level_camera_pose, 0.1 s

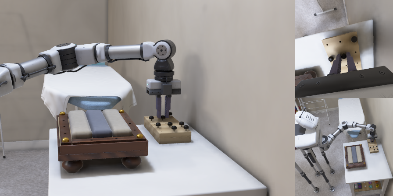R 61 327 1298, 1 100 0, 97 -1 24, 18. Base. Camera 384, 0 20 98, 100 -2 0
R515582575501600500597499524018 B500500500

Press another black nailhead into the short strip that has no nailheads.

R515582575501600500597500524000
